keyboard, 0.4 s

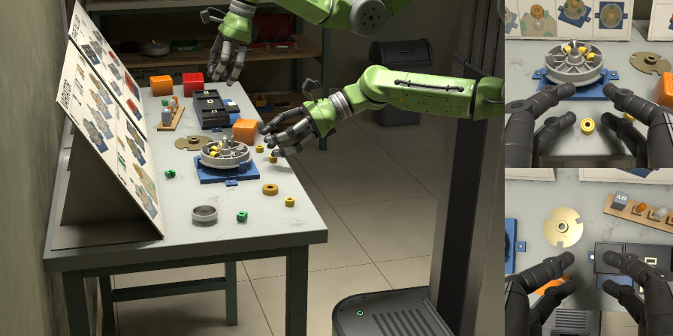R -79 464 1595, -33 94 -9, -26 0 97, 30, tips 18 -23 146, 18 23 147, -18 23 146, -18 -23 147. L 36 556 1404, -89 42 -15, -17 0 99, 28, tips 18 22 147, 18 -22 147, -18 -22 146, -18 22 147. Base. Camera 605, 0 40 91, 100 1 0

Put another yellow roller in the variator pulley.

L> d1 f16 x1
